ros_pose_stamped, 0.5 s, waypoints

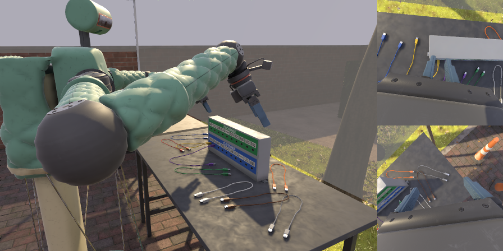R 571 -503 402, 47 -17 -87, -35 -94 0, 110. L 686 223 264, 50 -3 -87, -5 -100 0, 24. Base. Camera 150 -1140 590, 28 92 -28, 96 -29 -2
right_pose: {position: {x: 0.5709, y: -0.5027, z: 0.4017}, orientation: {x: 0.950, y: -0.174, z: 0.254, w: 0.045}}
right_gripper: {position: 0.1100}
left_pose: {position: {x: 0.6857, y: 0.2227, z: 0.2637}, orientation: {x: 0.965, y: -0.023, z: 0.259, w: 0.007}}
left_gripper: {position: 0.0238}
base: {forward: 0.0000, left: 0.0000, turn_left: 0.000}

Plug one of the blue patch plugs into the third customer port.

right_pose: {position: {x: 0.5710, y: -0.5018, z: 0.4022}, orientation: {x: 0.950, y: -0.174, z: 0.254, w: 0.045}}
left_pose: {position: {x: 0.7307, y: 0.3880, z: 0.2169}, orientation: {x: 0.960, y: -0.091, z: 0.263, w: 0.026}}
